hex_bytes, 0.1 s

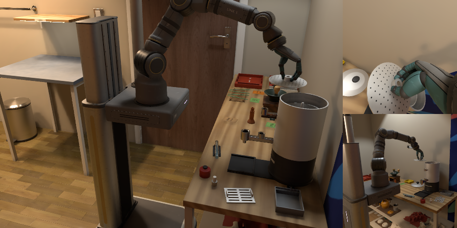R 415 331 1025, -1 100 1, 84 1 -54, 15, tips 13 25 104, 20 52 105, 5 54 106. Base. Camera 661, 0 42 91, 100 1 0

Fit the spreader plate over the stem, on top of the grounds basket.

7278BA815800800800FF7800800800800800800800800800800800800
